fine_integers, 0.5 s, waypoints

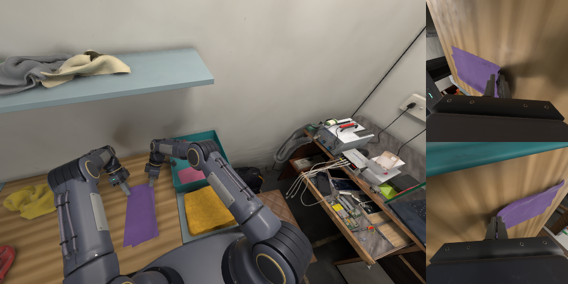R 520 181 822, -34 42 -84, -93 0 37, 2. L 511 296 813, -55 -21 -81, 83 0 -56, 9. Base. Camera 51 -20 1573, 65 -19 -73, -28 -96 0
52008,18136,82246,-20146,21983,8715,207,51077,29616,81323,-18885,-20099,8058,863,0,0,0

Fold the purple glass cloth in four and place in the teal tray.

52004,18122,82287,-20144,21976,8725,0,51659,29767,81914,-18899,-20115,8038,1546,-4,3,0
